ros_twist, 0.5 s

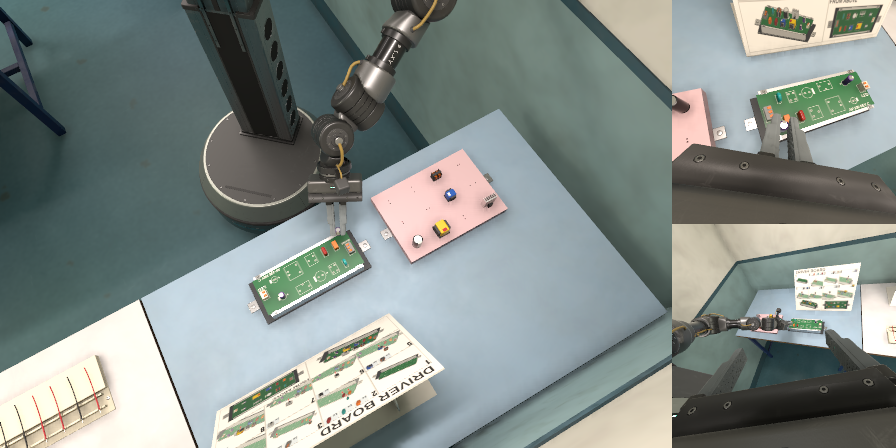R 333 48 613, 28 78 -56, 92 -39 -9, 110. L 466 476 95, 65 17 -74, 25 -97 -1, 11. Camera 787 626 1037, -33 -16 -93, -26 96 -7

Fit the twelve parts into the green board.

right_twist: {linear: {x: 0.000, y: 0.000, z: 0.000}, angular: {x: 0.00, y: 0.00, z: 0.00}}
right_gripper: {position: 0.110}
left_twist: {linear: {x: 0.085, y: -0.077, z: 0.001}, angular: {x: -0.01, y: 0.00, z: -0.70}}
left_gripper: {position: 0.000}
